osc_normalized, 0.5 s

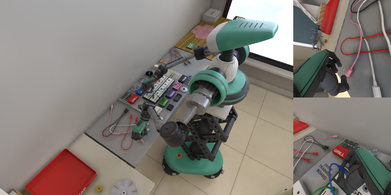R 453 136 882, -33 63 -71, 91 40 -7, 3, tips 18 34 107, 19 57 108, 7 45 62, -10 43 55, -22 42 51. L 274 460 852, -41 17 -89, -38 -93 0, 14, tips 17 -26 107, 17 -67 107, 6 -44 74, -10 -40 66, -22 -39 59. Base. Camera -98 951 1942, 37 -55 -75, -83 -56 0

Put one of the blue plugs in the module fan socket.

[-0.009, -0.002, -0.034, -0.031, 0.060, 0.001, 1.00, 0.000, 0.000, 0.000, 0.000, 0.000, 0.000, 0.000, 0.000, 0.000, 0.000, 0.000, 0.000, 0.000, 0.000, 0.000, 0.000, 0.000, 0.000, 0.000, 0.000, 0.000, 0.71, 0.000, 0.000, 0.000, 0.000, 0.000, 0.000, 0.000, 0.000, 0.000, 0.000, 0.000, 0.000, 0.000, 0.000, 0.000, 0.000, 0.000, 0.000]
